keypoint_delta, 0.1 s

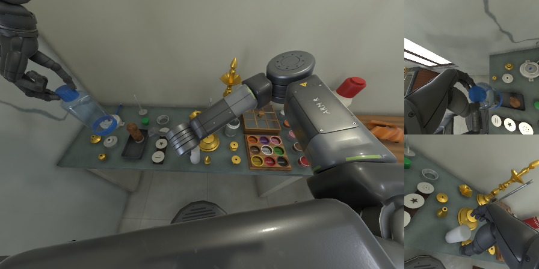R -39 491 297, 0 100 -1, 23 1 97, 80, tips 15 -1 125, 21 94 126, 4 94 125, -12 95 122, -28 96 107. L -389 236 316, 19 97 12, 83 -22 51, 34, tips 15 -21 124, 24 -72 126, 6 -69 125, -10 -43 56, -22 -42 50. Base. Head -8 55. Camera 649, 0 82 57, 100 0 0

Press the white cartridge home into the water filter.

R500514500501501506499499497t500502500i500498500m500497500r500497500l500498501 L501499500488503492513497507t502484497i498513497m500502499r500500500l500500500 E501500
